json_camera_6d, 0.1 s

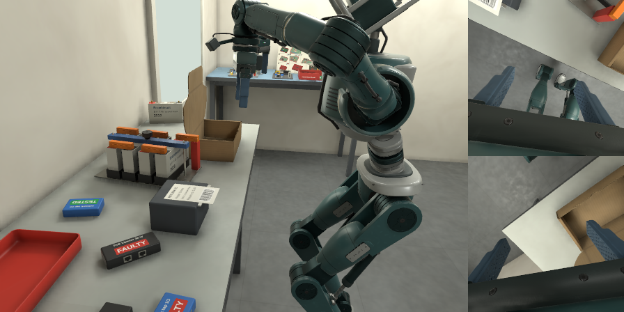R 88 -316 1269, -1 92 38, -51 32 -80, 110. L 19 -149 880, -6 93 35, -8 -36 93, 86. Base. Camera 460, 2 -92 -38
{"right": {"position": [0.088, -0.316, 1.269], "rotation": [0.862, 0.204, -0.464, -0.507, 0.321, -0.800], "gripper": 0.110}, "left": {"position": [0.019, -0.149, 0.880], "rotation": [-0.995, -0.031, -0.098, -0.081, -0.356, 0.931], "gripper": 0.086}, "base": [0.000, 0.000, 0.000]}

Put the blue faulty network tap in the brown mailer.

{"right": {"position": [0.038, -0.329, 1.299], "rotation": [0.659, 0.298, -0.691, -0.752, 0.241, -0.613], "gripper": 0.110}, "left": {"position": [0.003, -0.107, 0.832], "rotation": [-0.965, -0.002, -0.262, -0.247, -0.334, 0.910], "gripper": 0.086}, "base": [0.000, 0.000, 0.000]}
